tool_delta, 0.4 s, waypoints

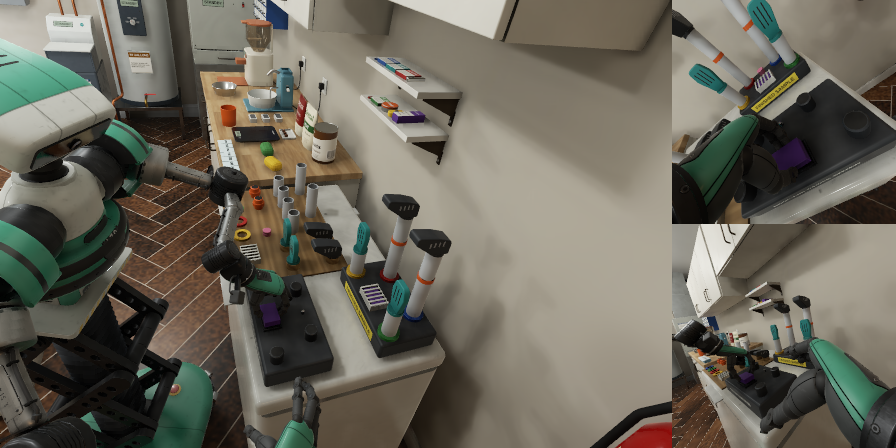R -30 679 341, -34 45 83, 72 -45 53, 96, tips 15 -12 123, 21 106 124, 4 106 125, -13 107 122, -28 104 102. L -79 762 625, 1 100 0, -94 0 -34, 34, tips 15 -23 124, 23 -72 125, 5 -72 125, -10 -43 56, -22 -42 51. Base. Camera 857, 7 60 80, 99 -12 0

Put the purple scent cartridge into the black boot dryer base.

R501500501501499500500t500500500 L500500502500500501485t502474492i499514497m500513496r501500500l500500500 B500500500
